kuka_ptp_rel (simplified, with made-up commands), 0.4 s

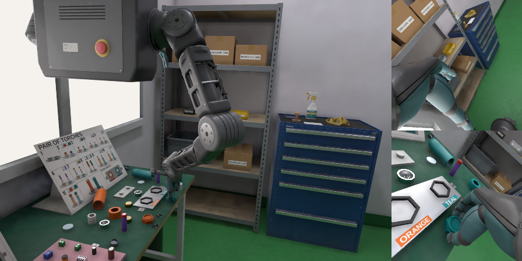R joints -26 32 -38 100 -26 -31 51, 245 -153 18, 1 0 -100, 95 30 1, 38, tips 15 20 124, 24 72 126, 6 73 125, -10 40 66. L joints 62 -5 -6 74 19 -101 -18, 680 99 587, 0 1 -100, -82 58 0, 96, tips 15 12 123, 21 -106 124, 4 -106 125, -13 -107 122. Torso joints 554. Base. Camera -742 -505 563, 94 24 -22, 26 -97 4

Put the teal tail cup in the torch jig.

R: PTP_REL {A1 0.28, A2 0.63, A3 -0.37, A4 0.65, A5 0.75, A6 -0.32, A7 -0.47}
R: GRIP(20.9)
R: SET_thumb({thumb_x 0.9, thumb_y 13.2, thumb_z -2.9})
R: SET_index({index_x -0.9, index_y -3.6, index_z -1.0})
R: SET_middle({middle_x 0.0, middle_y -3.2, middle_z -0.8})
R: SET_ring({ring_x 0.0, ring_y 0.0, ring_z -3.0})
